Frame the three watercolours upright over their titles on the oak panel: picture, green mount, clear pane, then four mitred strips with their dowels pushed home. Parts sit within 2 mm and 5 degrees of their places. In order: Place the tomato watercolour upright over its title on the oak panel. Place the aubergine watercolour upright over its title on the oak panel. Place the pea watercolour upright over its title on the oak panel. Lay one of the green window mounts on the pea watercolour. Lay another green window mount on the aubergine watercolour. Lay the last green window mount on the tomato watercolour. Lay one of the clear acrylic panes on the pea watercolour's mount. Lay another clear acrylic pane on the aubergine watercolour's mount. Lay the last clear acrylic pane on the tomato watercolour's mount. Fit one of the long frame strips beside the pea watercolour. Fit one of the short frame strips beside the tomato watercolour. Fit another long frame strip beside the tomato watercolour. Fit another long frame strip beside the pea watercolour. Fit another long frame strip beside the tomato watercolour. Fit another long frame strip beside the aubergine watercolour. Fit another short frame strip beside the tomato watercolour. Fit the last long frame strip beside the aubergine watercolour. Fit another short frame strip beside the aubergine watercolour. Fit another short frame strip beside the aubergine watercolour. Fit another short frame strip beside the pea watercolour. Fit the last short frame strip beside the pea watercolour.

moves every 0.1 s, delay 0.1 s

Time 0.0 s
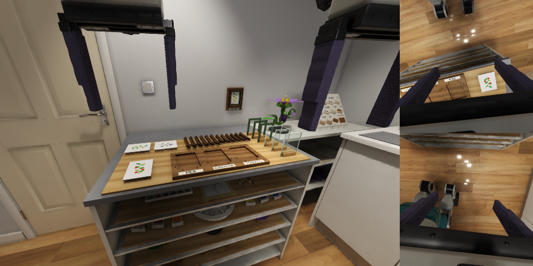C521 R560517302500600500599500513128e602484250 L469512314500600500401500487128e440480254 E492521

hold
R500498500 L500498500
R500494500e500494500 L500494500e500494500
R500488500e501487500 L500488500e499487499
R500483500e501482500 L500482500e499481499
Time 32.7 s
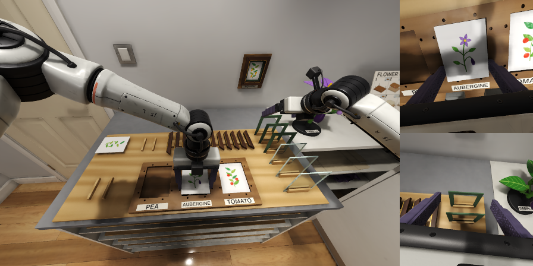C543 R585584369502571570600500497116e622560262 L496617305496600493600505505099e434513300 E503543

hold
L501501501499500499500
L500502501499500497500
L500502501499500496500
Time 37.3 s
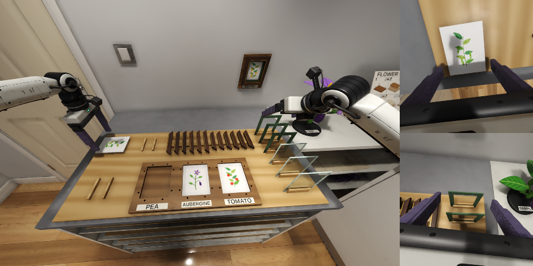C543 R585583369502571570600500497116e622560262 L388611357500600501506501400110e386530282 E503543

L500517500
L500519501499500500500e506506506
L500515501
L500508500
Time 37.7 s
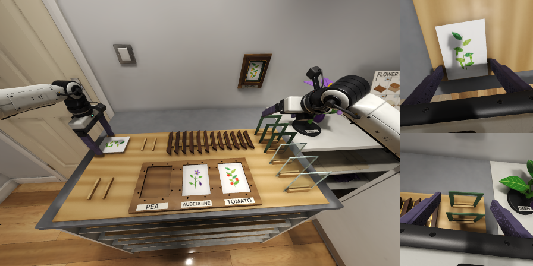C543 R585583369502572570600500497116e622559262 L388619357500600500506500400110e388532284 E503543

hold
L500501500
hold
L500500500500500500484
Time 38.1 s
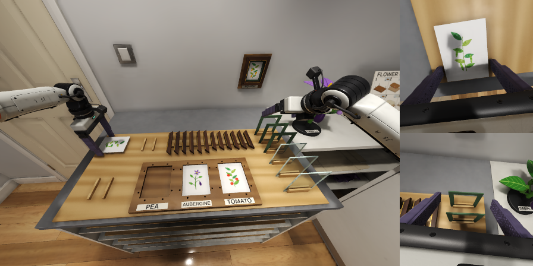C543 R585583369502571570600500497116e622559262 L388620357500600500506500400110e388533284 E503543

hold
hold
hold
hold
hold
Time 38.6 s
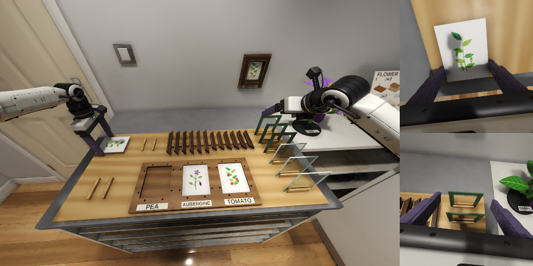C543 R585583369502571570600500497116e622559262 L388620357500600500506500400099e388533284 E503543

hold
L500500500500500500493
L500500500500500500504
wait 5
L500494500
L501488500
L506483496500497500500
L513481490500492500500
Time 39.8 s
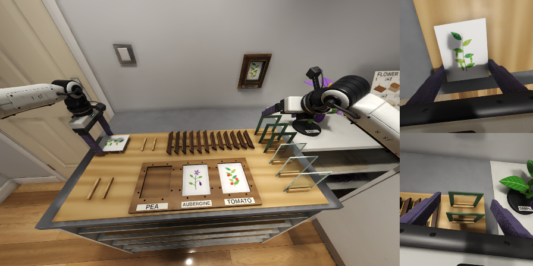C543 R585583369502572570600500497116e622559262 L389615356500600500508500400099e387530283 E503543

L524485481499485500500
L533491474498479500500
L540497470498475500500
L543499468498473501500
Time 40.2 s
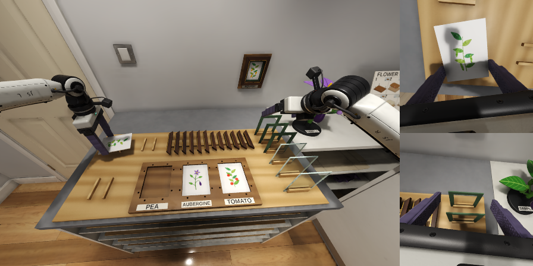C543 R585583369502571570600500497116e622559262 L402611346499600499537499407099e382525277 E503543

L544500467498473501500e497488493
L544499467499473500500
L544499467499472501500
L543500467498472501500
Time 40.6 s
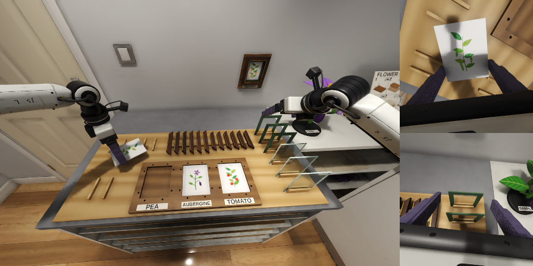C543 R585584369502571570600500497116e622560262 L422610332497600497571500430099e381521275 E503543

L544500467498472501500
L544499467499472501500
L543499467499473502500e515489512
L543500467499473502500e520487515
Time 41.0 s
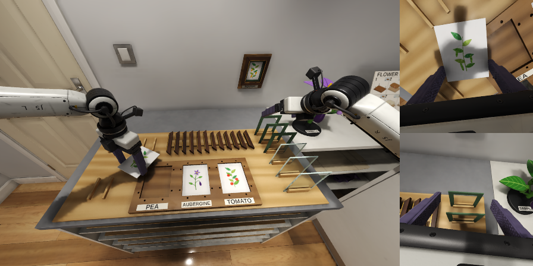C543 R585584369502572570600500497116e622560262 L441610317496600495594502465099e386517279 E503543

L542501469499473502500
L539502471499475502500
L530506477499480501500
L519510485499487500500
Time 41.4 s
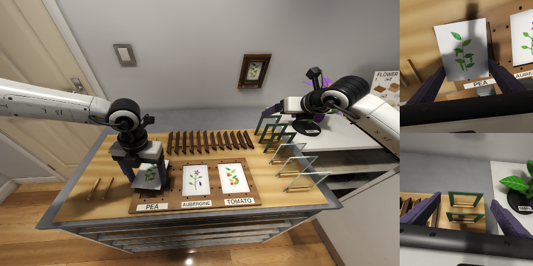C543 R585584369502572570600500497116e622560262 L457612304495600492600505500099e396514287 E503543

L509510493500493500500
L503508498500498500500
L501505500
hold
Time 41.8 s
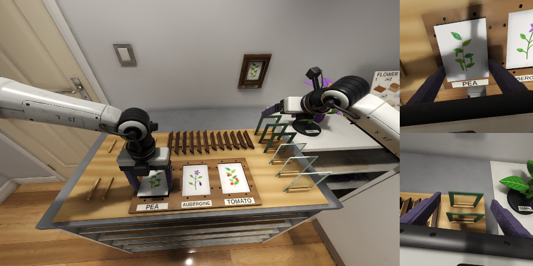C543 R585584369502571570600500497116e622560262 L460615302495600492600505506099e398515289 E503543

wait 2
L499501500
L499503500
L499504500
L500504500
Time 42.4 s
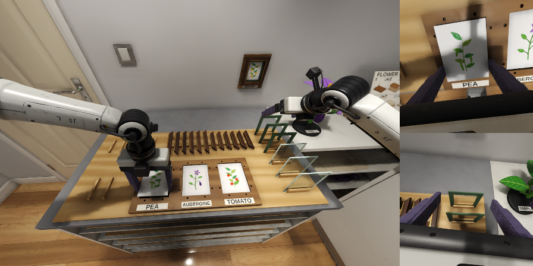C543 R585584369502571570600500497116e622560262 L460616302496600492600505506099e398516289 E503543

hold
L501501501
hold
L501500501500500499500
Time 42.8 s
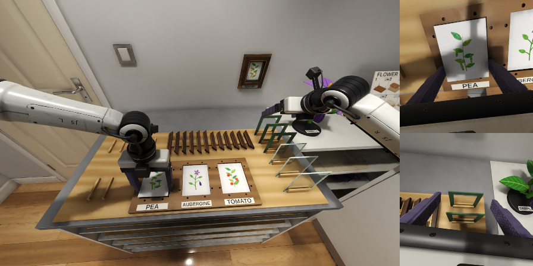C543 R585584369502571570600500497116e622560262 L460617303495600492600505506099e398516289 E503543

L501501501500500498500
L500502501499499497500
L500502501499499497500
L500502501499500497500
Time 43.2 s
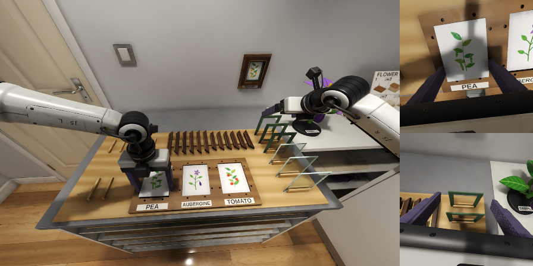C543 R585584369502571570600500497116e622560262 L460618303499600491600502507099e396517288 E503543

hold
hold
hold
L500500500500500500511
hold
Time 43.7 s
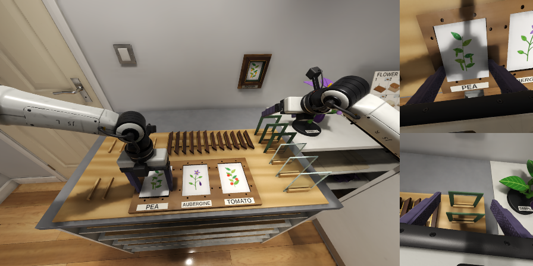C543 R585584369502571570600500497116e622560262 L460618303501599490600500506099e395518288 E503543

hold
hold
hold
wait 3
L500495500
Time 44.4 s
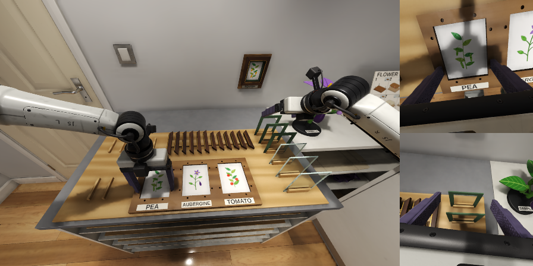C543 R585584369502571570600500497116e622560262 L460618303501599490600500506110e395518288 E503543

L500489500
L497481503
L493476507500500500505e493487490
L484477514
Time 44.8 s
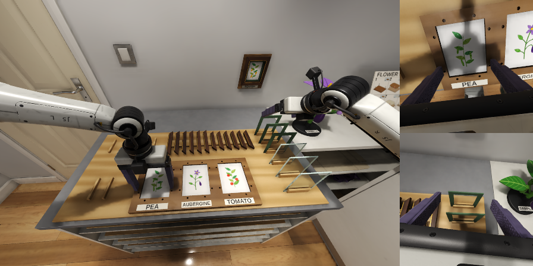C543 R585584369502571570600500497116e622560262 L459612304501599490600500506110e393514285 E503543

L474482522
L467487529
L463490534
L462491535
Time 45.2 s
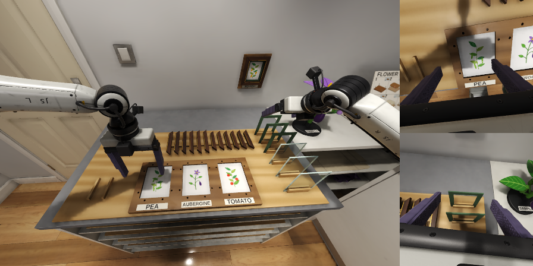C543 R585583369502571570600500497116e622559262 L447604315501599490600499506115e387515279 E503543

L462491535
L462490535
L462491535e501499501
L463492533
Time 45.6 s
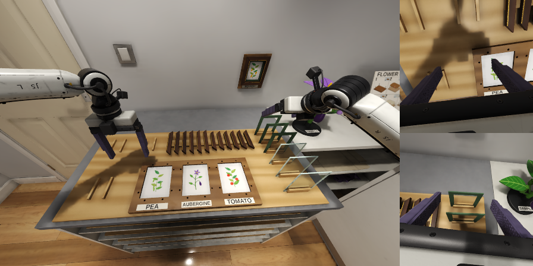C543 R585583369502571570600500497116e622559262 L430600330502599489600499506115e386516279 E503543

L467492530
L476494522
L485496514
R500500500 L493498507
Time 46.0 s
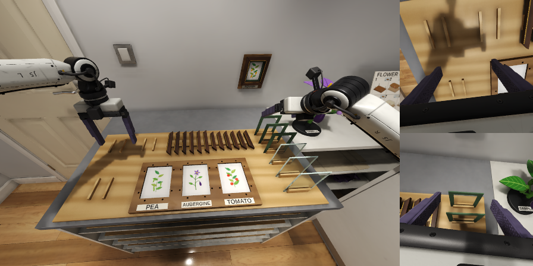C543 R585584369502571570600500497116e622560262 L417597341502599489600499506115e387517281 E503543

hold
hold
L500500500
B499500501
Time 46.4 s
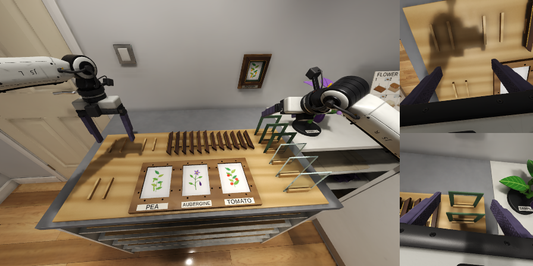C543 R585584369502571570600500497116e622560262 L416597343501599490600500506115e388517281 E503543

B490500509
B475499523
R498498498500500500500 L498499497 B461499536
B456499542
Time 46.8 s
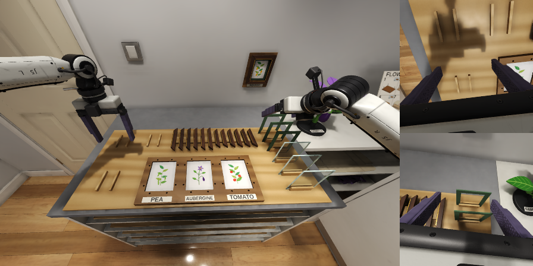C543 R584584369502572570600500497116e621560262 L416597342501599489600500506115e387517281 E503543

B461499538
B474499525
R502502502 B488499509
R503502502 L502501503 B489500500
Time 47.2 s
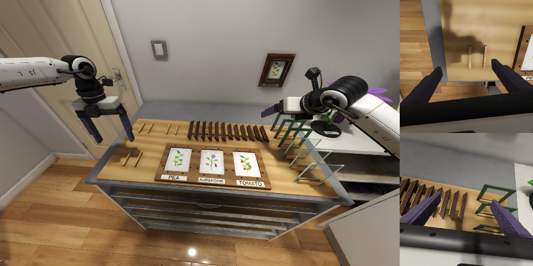C543 R584584369502572570600500497116e622560263 L416597343501600490600499506115e387517281 E503543

B481500498
B476500499
R499497497 B483500500
B489500496
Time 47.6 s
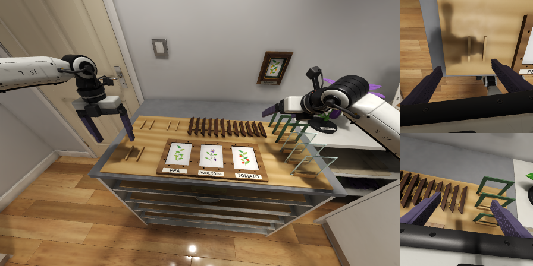C543 R585583369502571570600500497116e622560263 L416596343501600490600500506115e388517282 E503543

B486500486
B480501479
B482500482
hold
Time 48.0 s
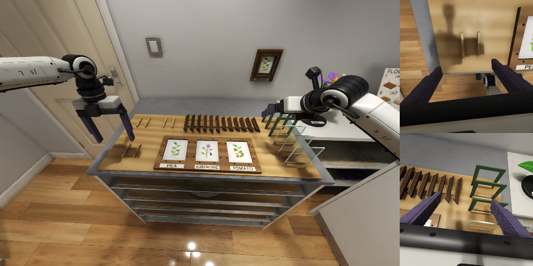C543 R585583369502571570600500497116e621560263 L416596343501599490600500506115e387517282 E503543

hold
hold
hold
hold
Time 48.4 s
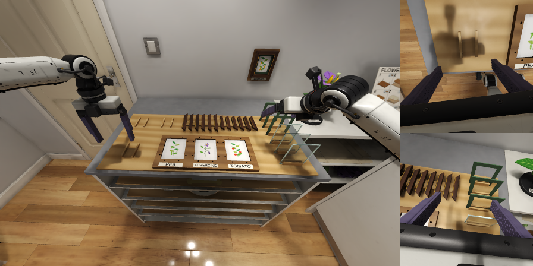C543 R585584369502572570600500497116e622560262 L416597343501599490600500506115e388517281 E503543

hold
hold
hold
R509501500500500500496
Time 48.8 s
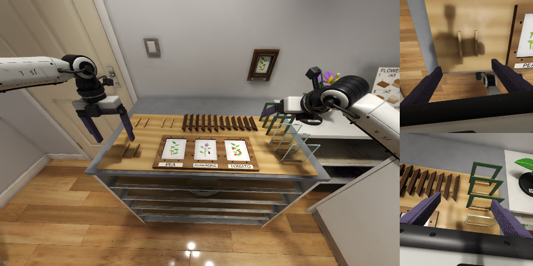C543 R585584369502572570600500497116e622560262 L416597343501599490600500506115e388517281 E503543

R519504501
R530508502
R534510503
R525515506
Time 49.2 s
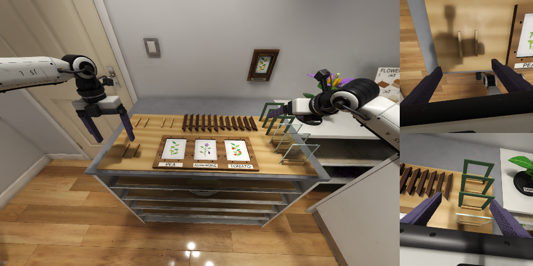C543 R596587370502572569600500497112e625558257 L416597343501599490600500506115e387517281 E503543

R513520510
R505522512
R502520511
R500514508
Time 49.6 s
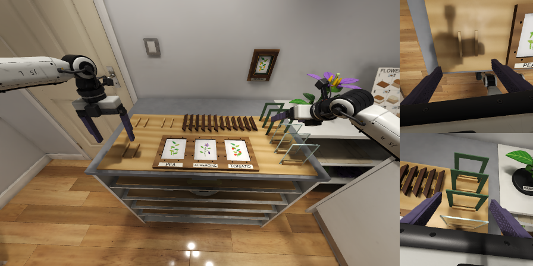C543 R600596374502572569600500497112e624561258 L416597343501599490600500506115e387517281 E503543

R500507505
R500502502
hold
R500500500500501500478
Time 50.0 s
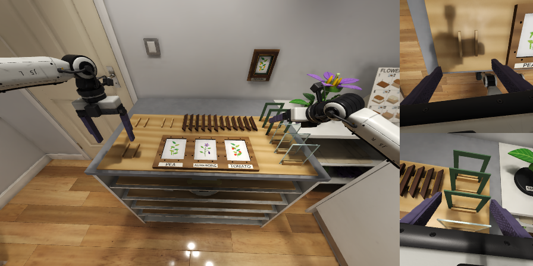C543 R600597376502572570600500497112e623562259 L416597343501599490600500506115e387517281 E503543

hold
hold
hold
hold
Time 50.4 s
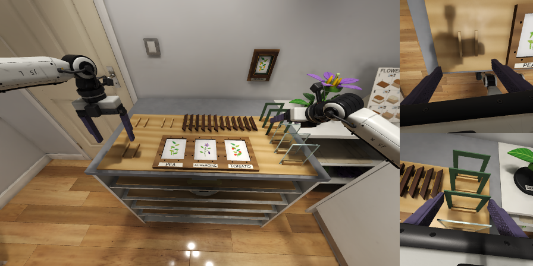C543 R600598376503572570600500496099e623562259 L416597343501599490600500506115e388517281 E503543

hold
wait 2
R500495500
R499488500
R494480500500500501500
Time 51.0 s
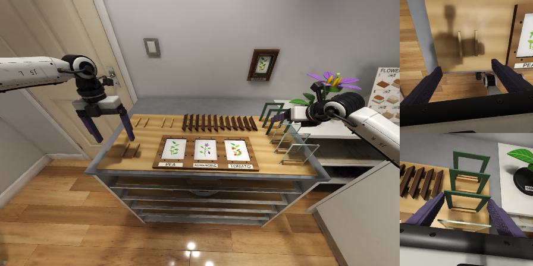C543 R600595376503572570600500496099e623561259 L416597343501599490600500506115e387517281 E503543

R486476500500502502500
R471480501500504504500
R458485502500506506500
R450489501500508507500
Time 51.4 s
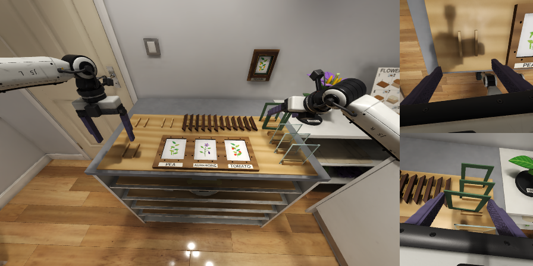C543 R588586376502572570599506490099e619560265 L416597343501599490600500506115e387517281 E503543

R448491500500509509500
R449494498500512513500e474511522
R450498494500516517500e473515519
R453501489501522521500e474517515
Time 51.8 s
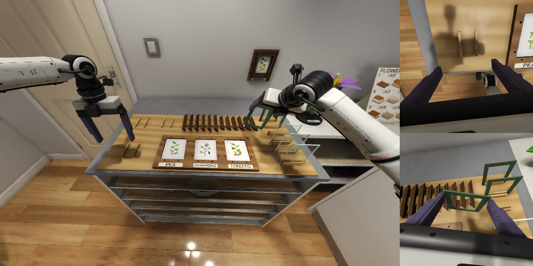C543 R565584375502572569593525472099e608565275 L416597343501599490600500506115e388517281 E503543

R456502486501526525500e473519512
R457503485500527527500
R456503485500527528500e475511510
R456504485500528528500e482499511
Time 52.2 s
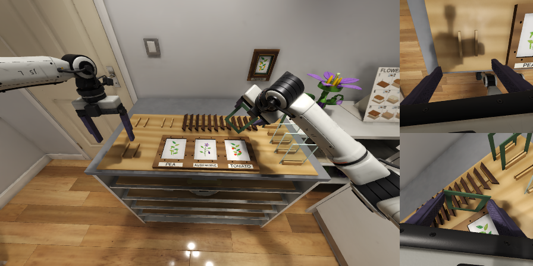C543 R546585368501572569558556441099e596572280 L416596343501599490600500506115e388517281 E503543

R457503485500528527500e486490513
R457503485500527527500e485488514
R456504484500527528500e483487515
R456505484500528528500e480487515
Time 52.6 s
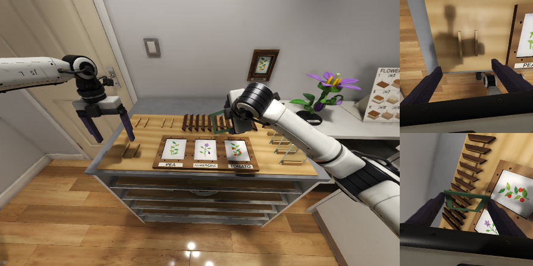C543 R526586362501572569502569428099e589567286 L416597343501599490600500506115e388517281 E503543

R456507485499528528500e477488514
R455512484499528528500e474489513
R454516484499528528500e471490512
R453519484500528528500e469492510
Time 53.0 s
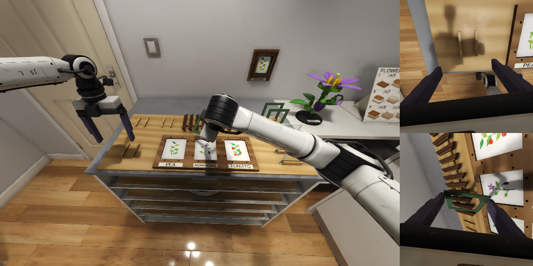C543 R506591355500573569445558439099e577562292 L416597343501599490600500506115e388517281 E503543

R453522483500528528500e466493508
R453523483499528528500e464494506
R453522483499528528500e462495504
R455522483499527527500e461495502
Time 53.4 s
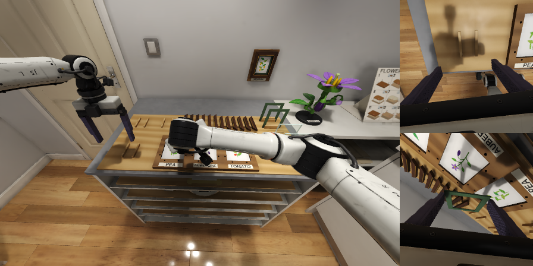C543 R485601347499573569408526472099e560560295 L416597343501599490600500506115e388517281 E503543

R458522485499525525500e462497499
R467521488499520520500e469496498
R477521491500513514500e479496498
R489516496500507507500e490497499
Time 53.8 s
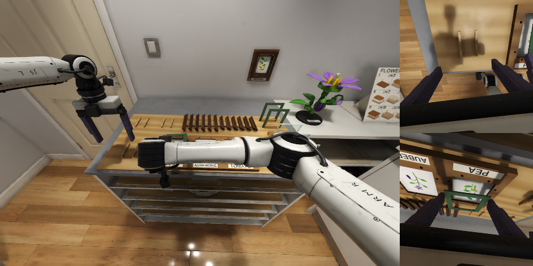C543 R471611342499573569400497501099e547558295 L416597343501599490600500506115e388517281 E503543

R497510499e497497500
R500504500e501499500
Re501500500
hold
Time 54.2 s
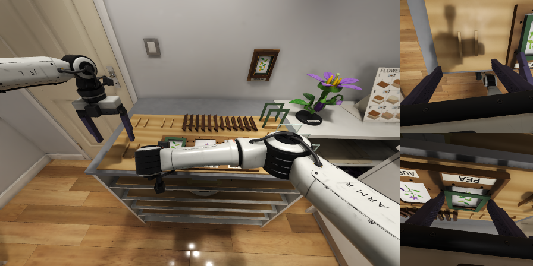C543 R470614342499573568400495504099e545557294 L416597343501599490600500506115e387517281 E503543

R500500500
hold
R500502501499500501500
R500504502
R500504502
R500504501
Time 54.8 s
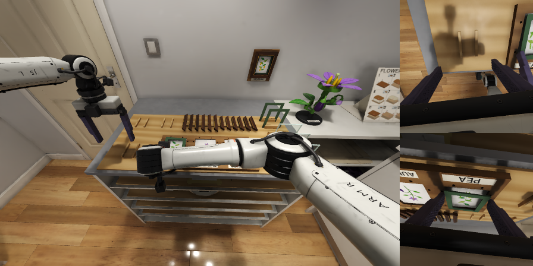C543 R470615342498574568400494504099e546558294 L416597343501599490600500506115e387517281 E503543

hold
R501501500
R502500501
hold
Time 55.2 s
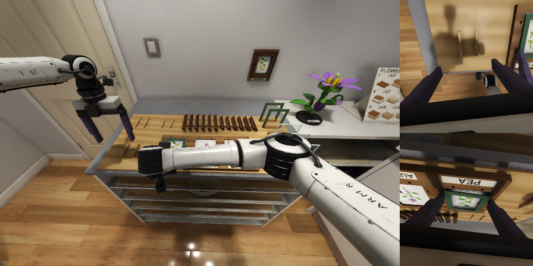C543 R470615342498573568400494504099e546558294 L416597343501599490600500506115e387517281 E503543

R500501501499500498500
R500502501499500497500
R500502500499500497500
R500502500499499497500
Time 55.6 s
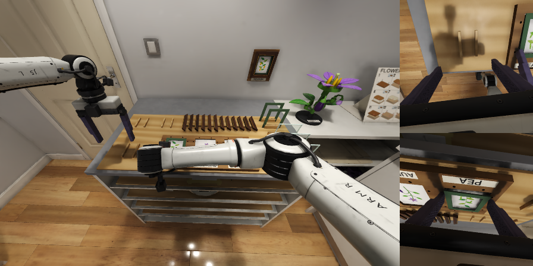C543 R470616343500574567400497504099e544558294 L416597343501599490600500506115e388517281 E503543

hold
hold
hold
R500500501500500500511
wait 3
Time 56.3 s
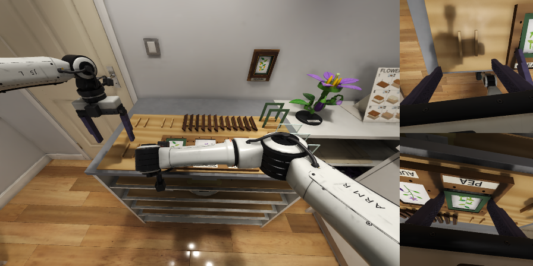C543 R470616343502575566400500503099e544557294 L416597343501599490600500506115e388517281 E503543

hold
hold
hold
hold
R500495500
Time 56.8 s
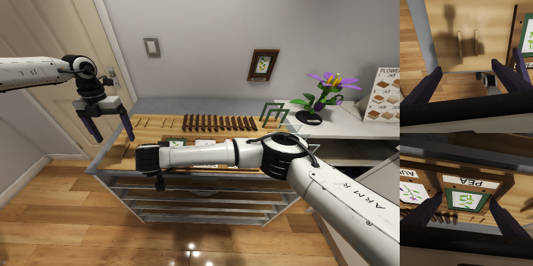C543 R470616343501575566400499503110e544557294 L416597343501599490600500506115e387517281 E503543

R502489500500499499506
R510484504500494494500
R521481509500488489500
R533482514500481483500
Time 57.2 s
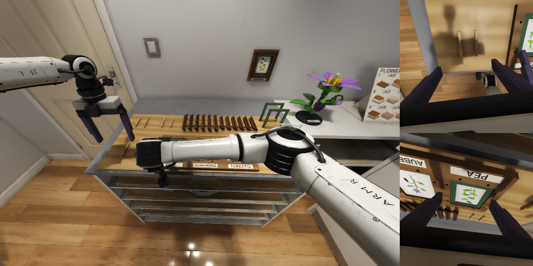C543 R475610345502574567401508493115e549552296 L416597343501599490600500506115e388517281 E503543

R541485517500475478500
R545486519500473475500
R546486519500473474500
R546487519500472474500
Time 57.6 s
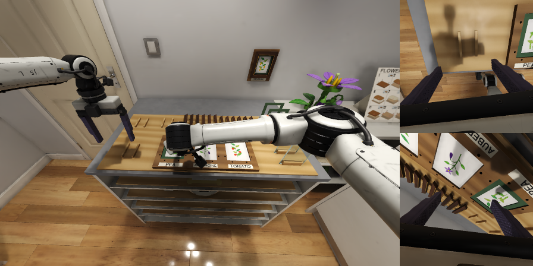C543 R494603353502574568420542457116e566540298 L416597343501599490600500506115e387517281 E503543

R546487519499472474500
R546487519499472474500e534471492
R546487519500472474500e533471489
R546487519500473474500
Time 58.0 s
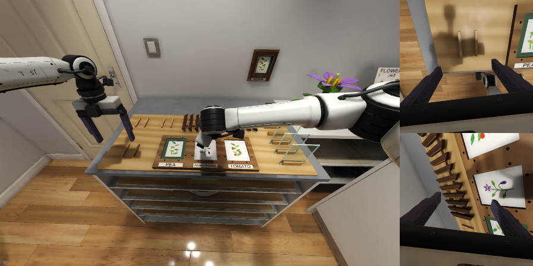C543 R514597361502573568467565431116e583528294 L416597343501599490600500506115e387517281 E503543

R546487519499473474500
R546486520499472474500
R546487520500472473500
R546487519500472473500
